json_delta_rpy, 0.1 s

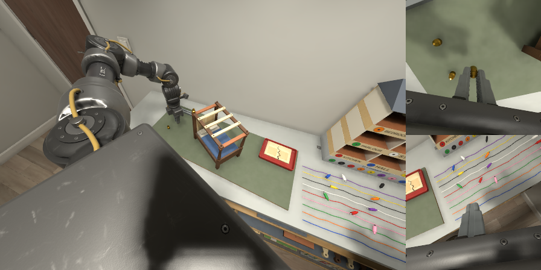R 488 -320 1095, 57 6 -82, 9 -100 -1, 0. L 400 582 894, 1 0 -100, -21 -98 0, 13. Base. Head 46 53. Camera 101 54 1532, 42 43 -80, 72 -69 0

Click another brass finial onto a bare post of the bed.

{"left": {"position": {"x": -0.8, "y": -16.3, "z": 17.7}, "grip": 0.00}}
